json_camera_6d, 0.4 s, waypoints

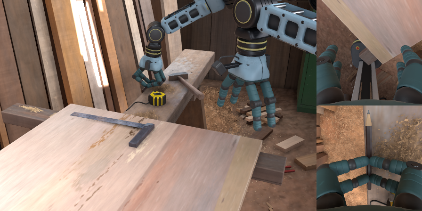R -40 -69 1492, -14 88 45, 94 27 -23, 0, tips 19 -8 108, 19 7 108, -19 8 108, -19 -8 108. L 191 12 857, 0 91 42, -44 -38 81, 112, tips 19 66 131, 19 -66 131, -19 -66 131, -19 66 131. Camera 570, 0 -91 -42
{"right": {"position": [-0.040, -0.069, 1.492], "rotation": [0.322, -0.394, 0.861, 0.936, 0.266, -0.229], "gripper": 0.000, "thumb": [0.019, -0.008, 0.108], "index": [0.019, 0.007, 0.108], "middle": [-0.019, 0.008, 0.108], "ring": [-0.019, -0.008, 0.108]}, "left": {"position": [0.191, 0.012, 0.857], "rotation": [-0.896, 0.186, -0.403, -0.443, -0.375, 0.814], "gripper": 0.112, "thumb": [0.019, 0.066, 0.131], "index": [0.019, -0.066, 0.131], "middle": [-0.019, -0.066, 0.131], "ring": [-0.019, 0.066, 0.131]}}

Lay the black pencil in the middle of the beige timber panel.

{"right": {"position": [-0.043, -0.131, 1.438], "rotation": [0.459, -0.330, 0.825, 0.880, 0.299, -0.370], "gripper": 0.000, "thumb": [0.019, -0.004, 0.106], "index": [0.019, 0.001, 0.104], "middle": [-0.019, 0.001, 0.104], "ring": [-0.019, 0.000, 0.103]}, "left": {"position": [0.192, 0.012, 0.857], "rotation": [-0.896, 0.185, -0.403, -0.443, -0.377, 0.814], "gripper": 0.112, "thumb": [0.019, 0.066, 0.131], "index": [0.019, -0.066, 0.131], "middle": [-0.019, -0.066, 0.131], "ring": [-0.019, 0.066, 0.131]}}
